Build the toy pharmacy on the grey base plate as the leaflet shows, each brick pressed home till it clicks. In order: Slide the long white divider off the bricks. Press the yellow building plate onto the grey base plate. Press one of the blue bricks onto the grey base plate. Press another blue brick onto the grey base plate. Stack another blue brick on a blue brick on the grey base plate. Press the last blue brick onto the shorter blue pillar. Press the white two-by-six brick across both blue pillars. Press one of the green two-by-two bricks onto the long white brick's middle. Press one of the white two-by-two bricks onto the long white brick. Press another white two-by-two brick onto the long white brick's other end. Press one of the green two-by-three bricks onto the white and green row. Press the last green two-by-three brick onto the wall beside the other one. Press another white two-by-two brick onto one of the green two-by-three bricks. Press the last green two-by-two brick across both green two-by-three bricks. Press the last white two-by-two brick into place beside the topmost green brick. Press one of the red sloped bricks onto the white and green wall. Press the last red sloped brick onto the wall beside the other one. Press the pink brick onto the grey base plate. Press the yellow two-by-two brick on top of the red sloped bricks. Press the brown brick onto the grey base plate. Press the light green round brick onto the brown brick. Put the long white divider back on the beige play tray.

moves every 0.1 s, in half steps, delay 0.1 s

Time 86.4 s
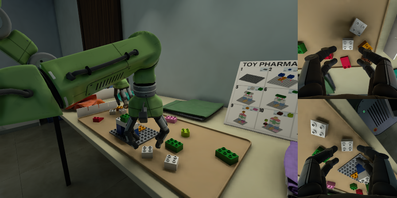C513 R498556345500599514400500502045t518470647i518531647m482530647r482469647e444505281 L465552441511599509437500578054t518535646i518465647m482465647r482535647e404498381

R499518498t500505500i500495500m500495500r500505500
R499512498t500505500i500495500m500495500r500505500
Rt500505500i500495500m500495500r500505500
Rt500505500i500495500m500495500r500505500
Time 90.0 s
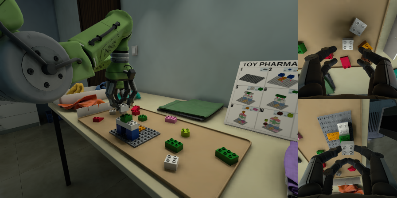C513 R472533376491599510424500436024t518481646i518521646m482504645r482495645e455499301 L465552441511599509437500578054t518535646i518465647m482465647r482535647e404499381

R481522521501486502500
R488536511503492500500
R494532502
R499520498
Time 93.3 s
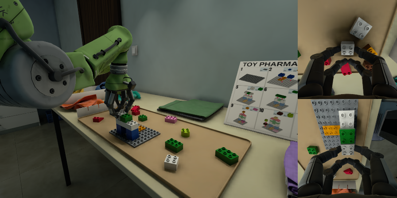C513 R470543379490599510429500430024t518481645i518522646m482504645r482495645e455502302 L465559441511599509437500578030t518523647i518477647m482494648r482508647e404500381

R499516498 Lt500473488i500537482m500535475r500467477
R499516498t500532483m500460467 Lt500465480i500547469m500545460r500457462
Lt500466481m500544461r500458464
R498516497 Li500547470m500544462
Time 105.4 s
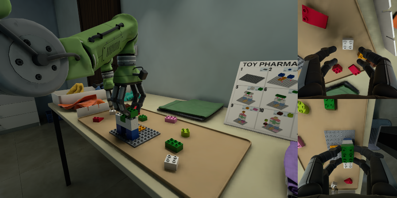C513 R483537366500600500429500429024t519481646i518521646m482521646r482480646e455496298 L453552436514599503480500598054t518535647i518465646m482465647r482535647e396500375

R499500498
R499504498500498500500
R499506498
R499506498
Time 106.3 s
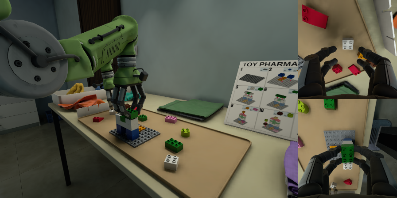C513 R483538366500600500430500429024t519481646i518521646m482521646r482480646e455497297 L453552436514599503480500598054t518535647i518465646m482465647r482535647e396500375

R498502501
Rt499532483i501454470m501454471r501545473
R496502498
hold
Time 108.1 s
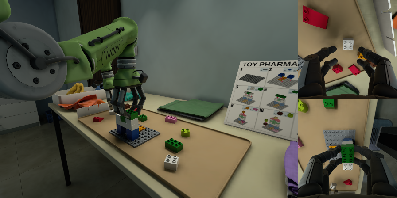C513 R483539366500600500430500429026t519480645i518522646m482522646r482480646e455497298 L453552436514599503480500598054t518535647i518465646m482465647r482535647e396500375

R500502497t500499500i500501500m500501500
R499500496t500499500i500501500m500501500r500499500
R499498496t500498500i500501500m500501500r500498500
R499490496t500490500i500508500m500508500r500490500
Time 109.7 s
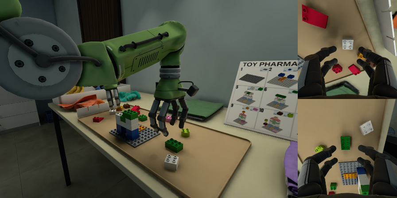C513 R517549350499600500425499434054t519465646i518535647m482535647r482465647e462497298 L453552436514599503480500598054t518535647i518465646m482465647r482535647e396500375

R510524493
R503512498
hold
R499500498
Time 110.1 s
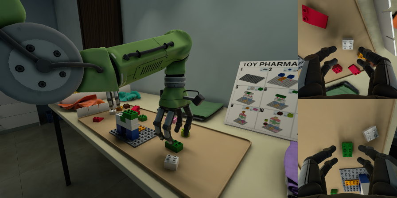C513 R519552349500600500425500434054t519465646i518535647m482535647r482465647e462498298 L453552436514599503480500598054t518535647i518465646m482465647r482535647e396500375

hold
hold
hold
R499512498t499505501i500495500m500495500r500505500
R499526498t499505501
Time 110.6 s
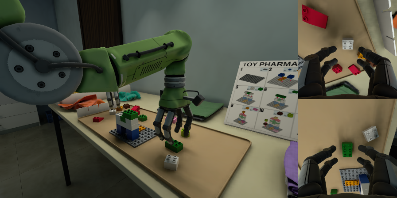C513 R519552349500600500425500434054t519465646i518535647m482535647r482465647e462498298 L453552436514599503480500598054t518535647i518465646m482465647r482535647e396500375

R499530498t500505500i500494500m500494500r500506500
R499524498t500506500i500494500m500494500r500506500
R499518498t500506500i500494500m500494500r500506500
R498512497t500506500i500494500m500494500r500506500
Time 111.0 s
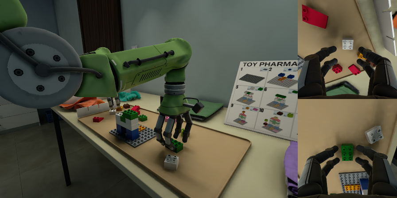C513 R519558349500600500425500434039t518473647i518528647m482527647r482472647e461500298 L453552436514599503480500598054t518535647i518465646m482465647r482535647e396500375

Rt500506500i500494500m500494500r500506500
Rt500506500i500494500m500494500r500506500
Rt500503500i500494500m500494500r500506500
R500498500t500508497i500488496m500488496r500511496
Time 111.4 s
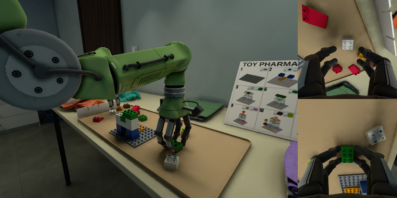C513 R518559349500600500425500434028t518478648i518523648m482522648r482478648e461500297 L453552436514599503480500598054t518535647i518465646m482465647r482535647e396500375

R500488500t500522490i500470486m500470486r500530486
R496476501t500533482i500455472m500455472r500544472
R483456507t500535480i500453469m500453469r500547469
R469438515r500546470
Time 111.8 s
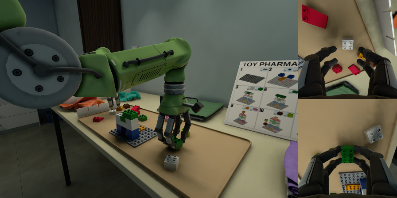C513 R517555350500600500425500434024t518481646i518521647m482521647r482480646e461499297 L453552436514599503480500598054t518535647i518465646m482465647r482535647e396500375

R455422526500498500500m500453469r500545471
R441416531t500533481
R434414536501496502500
R433420537
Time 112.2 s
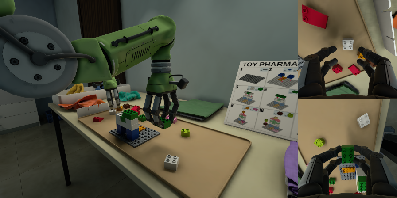C513 R506538356501600500426501433024t518481646i518521647m482521646r482480646e459495298 L453552436514599503480500598054t518535647i518465646m482465647r482535647e396500375

R426442542500496503500e493466510 Le501502502
R416466547498496501500e491472512 Le501504502
R406484552498496501500
R405492553501496502500
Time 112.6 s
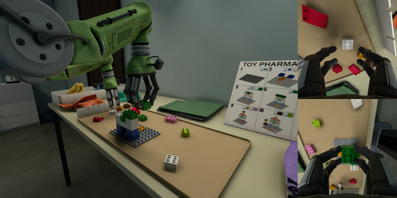C513 R489529366501600499428500431024t518481646i518521647m482521646r482480646e457490300 L453552436514599503480500598054t518535647i518465646m482465647r482535647e396501375

R414496548501496502500
R428504541
R452520526501498502500
R474536512
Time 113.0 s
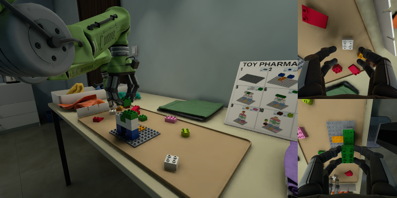C513 R475531375501600499429500429024t518481646i518521647m482521646r482480646e455491304 L453552436514599503480500598054t518535647i518465646m482465647r482535647e396501375

R490534503
R497522500
R500512497
R500506497
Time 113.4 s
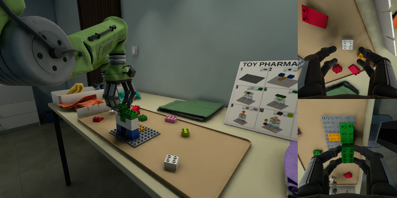C513 R474536375500600500429500429024t518481646i518521647m482521646r482480646e455494303 L453552436514599503480500598054t518535647i518465646m482465647r482535647e396501375

hold
hold
hold
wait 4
R502502496500498500500 L499512498t500495500i500505500m500505500r500495500
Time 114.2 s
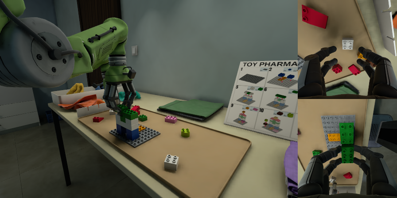C513 R474537375500600500429500429024t518481646i518521647m482521646r482480646e455494303 L453552436514599503480500598054t518535647i518465646m482465647r482535647e396501375

R505502494500496500500 L499526498
R505504494 L499530498t500495500i500505500m500505500r500495500
R504504495 L500524500t500495500i500505500m500505500r500495500
R500506497t500533482i500452468m500453468r500545472 L500518497t500495500i500505500m500505500r500495500
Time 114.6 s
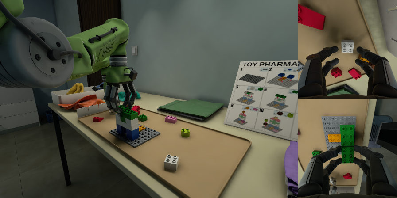C513 R475538374500600500431500428024t518481646i518521647m482521646r482480646e455494302 L453557436514599503480500598042t518529647i518470647m482471647r482529647e396502375

R500506497 L500510497t500495500i500505500m500505500r500495500
R499502496 L499504498t500495500i500505500m500505500r500495500
Lt500495500i500505500m500505500r500495500
Lt500495500i500505500m500505500r500495500
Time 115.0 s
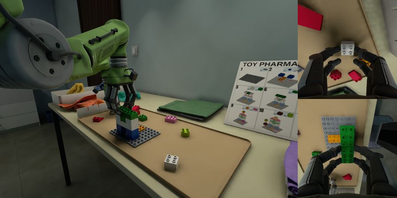C513 R475538374500600500431500428024t518481646i518521646m482520646r482480646e455495302 L453559436514599503480500598030t518522647i518476647m482477647r482523647e396502375

R503502498 L500498497t500499500i500501500m500505500r500495500
R503502500 Lm500505500r500495500
R501500502 Lm500505500r500495500
R498500501 Lm500505500r500495500
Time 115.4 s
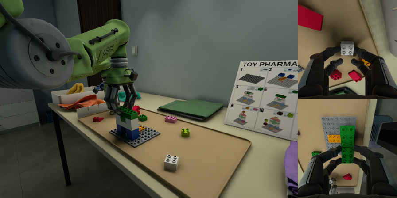C513 R475538374500600500431500428024t518481646i518521646m482520646r482480646e455495303 L453559436514599503480500598030t518522647i518476647m482483647r482517647e396502375

R496500498 Lm500505500r500495500
R498502497 Lm500505500r500495500
Lm500505500r500494500
R498508497 Lm500505500r500494500
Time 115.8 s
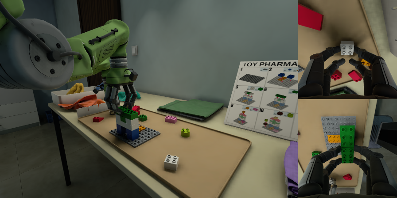C513 R475538374500600500431500428024t518481646i518521646m482520646r482480646e455495302 L453559436514599503480500598030t518522647i518476647m482489647r482511647e396502375

R499514498 Lm500505500r500494500
R499518498 Lm500505500r500495500
R499520498 Lt500492498i500511497m500509496r500491496
R500522497 Lt500479491i500530487m500526483r500474483
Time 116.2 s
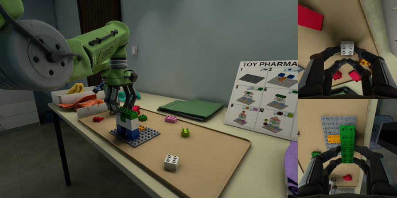C513 R475539374500600500431501428024t518481646i518521646m482520646r482480646e455495302 L453559436514599503480500598028t518521647i518477647m482493647r482506647e396502375

R500524497t500533481i500454470m500454470r500546470 Lt500468483i500544475m500539469r500460468
Lt500466480i500547470m500541465r500458464
Lt500466481m500541466
Lt500467482
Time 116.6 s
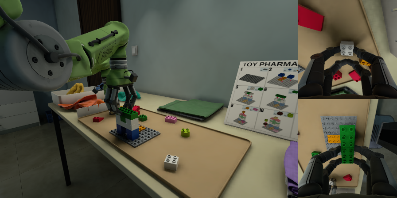C513 R475539375500600501431501428024t519481645i518521645m482521646r482480645e455495302 L453559436514599503480500598024t518518645i518478646m482495645r482504645e396502375

Lr500459465
hold
hold
hold
L501502504
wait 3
R499514496t500518493i500473489m500473489r500526489
R498506497t500501500i500499500m500499500r500501500
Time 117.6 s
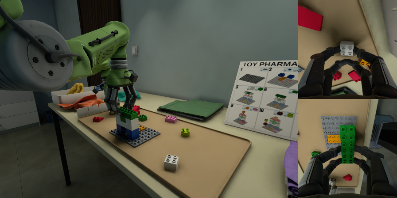C513 R475539375500600501431501428024t519481645i518521645m482521646r482480645e455495302 L453559436514599503480500598024t518518645i518478646m482495645r482504645e396502375

R499504498t500499500i500501500m500501500r500500501
R500502497t500499500i500501500m500501500r500499500
Rt500498500i500501500m500501500r500499500e500490497 Le500502500
R498498497t500498500i500501500m500501500r500498500
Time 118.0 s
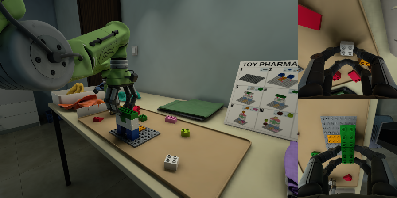C513 R475539375500600500431500428030t519479646i518524646m482524646r482478646e455494302 L453559437514599503480500598024t518518645i518478646m482495645r482504645e396502375

R498490497t500490500i500508500m500508500r500490500
R501480494500504500500t500488500i500511500m500511500r500486500
R506472491501512502500i500508500r500490500
R512468486501520502500 L500498497
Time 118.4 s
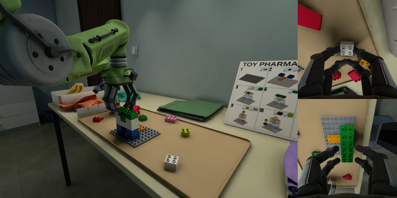C513 R475537374500600500429500429049t519468646i518532646m482532646r482467646e455493302 L453559437514599503480500598024t518518645i518478646m482495645r482504645e396502375

R516476481503530500500t500498500 L500488497
R518484477503536500500t500499500 L502476493500502500500
R521492475502538503500t500500501 L508464477500510500500
R521494475502538503500t500500501 L514456455500520500500
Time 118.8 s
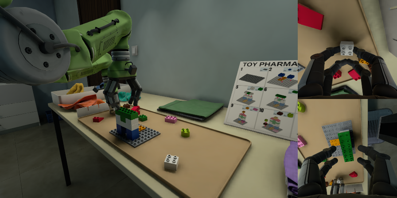C513 R478532370499600502416500446053t519465646i518534646m482535646r482465646e455493299 L453556436514599503481500598024t518518645i518478646m482495645r482504645e396502374

R521498475503538500500 L523454433500530500500
R521500475503540500500 L531454417500536500500
R521500475503540500500 L532454409498540501500
R521498475503538500500 L533454406498540501500
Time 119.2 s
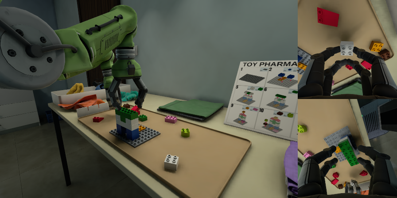C513 R483532365498600505404500473053t519465647i518534646m482535646r482465646e454494295 L459546422514599500503499600024t518518645i518478646m482495645r482504645e394501370

R519500476503538500500 L532454409498542501500
R519500476503538500500 L532456409497542500500
R519500476503540500500 L534456408497542500500
R519498476503538498500 L534456408499540498500
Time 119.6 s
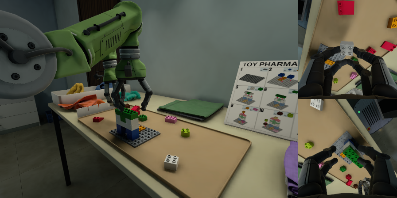C513 R487532361499600507400499500053t519465647i518534646m482535646r482465646e453496292 L465537403513599496532500595024t518518645i518478646m482495645r482504645e395498367

R519500476503538498500 L534458408500540500500
R518500474503538500500 L532462409498540501500
R519500476503540500500 L530470416498538501500
R519502476503540498500 L525480427497534500500
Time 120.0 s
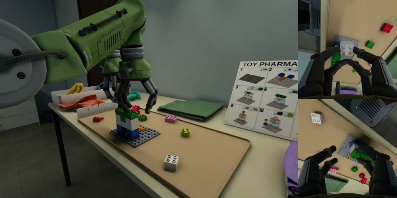C513 R492532356502600509404499528053t519465647i518534646m482535646r482465646e452498289 L472529384511599493558499582024t518518645i518478646m482495645r482504645e398495366

R519506476503538498500 L520498446497524500500
R519506476503538498500 L512514462497516500500
R518508477503538498500 L506520478499510498500
R518510477502538496500 L501516492
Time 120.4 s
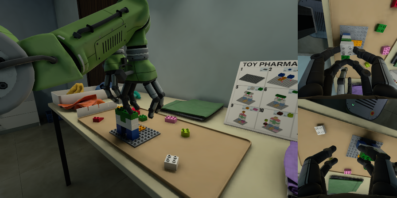C513 R496533351506599511416499554053t519465647i518534646m482535646r482465646e450500286 L476529373510599490570500571024t518518645i518478646m482495645r482504645e400495365

R518514477500540497500 L499510498
R519514476500540497500 L497506500i500548469
R519514476503538498500
R518514477503538498500
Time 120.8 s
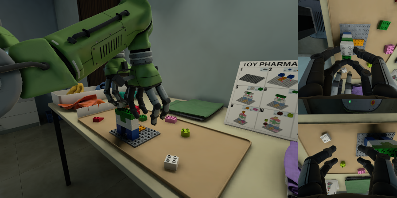C513 R501536346511599509434500575053t519465647i518534646m482535646r482465646e448501284 L476531373510599490571500571024t518519645i518478646m482495645r482504645e399496365

R518514477502538496500
R519514476501540494500 L497500500
R519514476502540496500
R518514477500538497500
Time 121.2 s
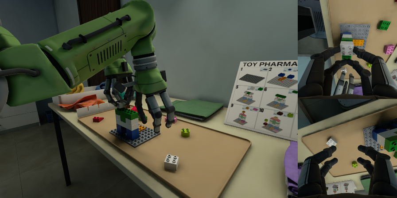C513 R505539341516598508458500591053t519465647i518534646m482535646r482465646e446503283 L476531373510599490571500571024t518519645i518478646m482495645r482504645e399496365

R518514477500538497500
R518516477499538496500
R519516476499538496500
R518514477499540496500
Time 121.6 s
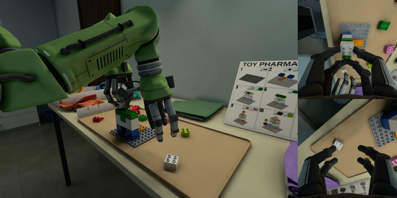C513 R509543336519598503485500599053t519465647i518534646m482535646r482465646e445503282 L476531373510599490571500571024t518519645i518478646m482495645r482504645e399496365

R518514477501540494500
R519514479501538494500
R519514479500536497500
R517514480499536498500
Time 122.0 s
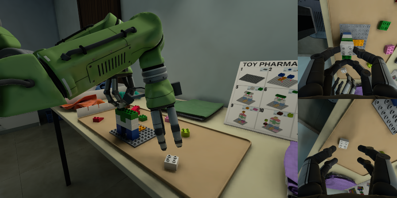C513 R514546332522597497513500599053t519465647i518534646m482535646r482465646e445504283 L476531373510599490571500571024t518519645i518478646m482495645r482504645e399496365

R514516482498530497500
R511518484499524496500 Lt500468483
R506520488500516497500
R504516495502510499500
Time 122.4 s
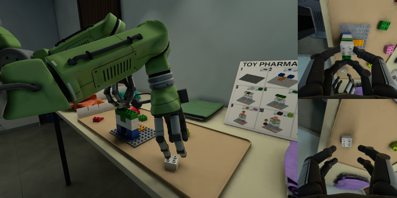C513 R517550328523597492533500594053t519465647i518534646m482535646r482465646e446505284 L476531373510599490571500571024t518519645i518478646m482495645r482504645e399496365

R500508497500504500500e500504500 Le499490498
Re501506502
hold
hold
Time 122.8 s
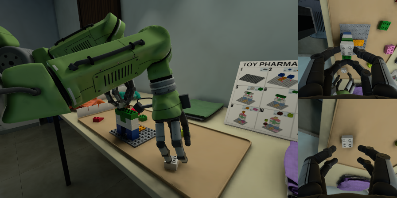C513 R517551328522597492535500593053t519465647i518534646m482535646r482465646e446505284 L476532373510599490571500571024t518519645i518478646m482495645r482504645e399495365

hold
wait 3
L498498497
hold
L496498498
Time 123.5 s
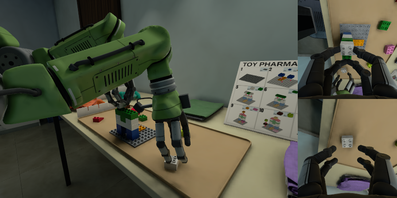C513 R517551328522597492535500594053t519465647i518534646m482535646r482465646e446505284 L476531373510599490571500571024t518519645i518478646m482495645r482504645e399495365

hold
hold
L499502498
L500506500500498500500
L500508500
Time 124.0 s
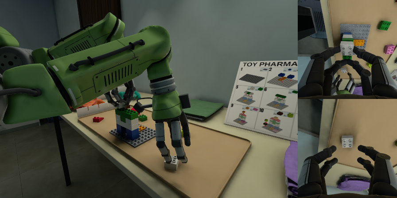C513 R517551328522597492535500594053t519465647i518534646m482535646r482465646e446505284 L476532373510599490571500571024t518519645i518478646m482495645r482504645e399495365

L497506500
L494504499
L493502498
L495502496
